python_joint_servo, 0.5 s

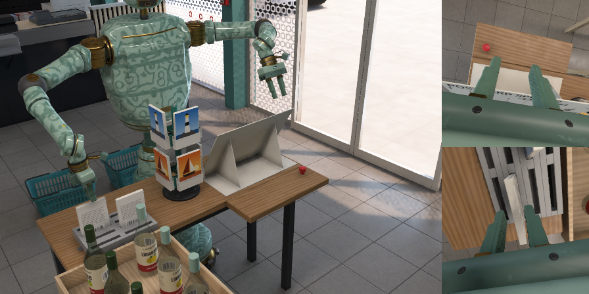R joints 79 69 -104 80 -102 72 -104, 428 -472 938, 0 14 -99, 100 2 1, 26. L joints 94 64 -90 111 -135 85 25, 517 320 1141, 47 0 -88, 0 -100 0, 40. Torso joints 439. Base. Camera 1745 -848 1772, -73 51 -46, 59 81 -3
right.servo_j([1.372, 1.204, -1.809, 1.395, -1.775, 1.251, -1.809])
right.gripper.move(0.026)
left.servo_j([1.642, 1.120, -1.576, 1.937, -2.359, 1.488, 0.441])
left.gripper.move(0.040)
torso.move(0.439)
base.move(0.000, 0.000, 0.000)

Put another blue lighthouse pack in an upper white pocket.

right.servo_j([1.271, 1.120, -1.839, 1.272, -1.677, 1.109, -1.821])
left.servo_j([1.641, 1.120, -1.576, 1.938, -2.360, 1.486, 0.442])
base.move(0.000, 0.000, 0.001)
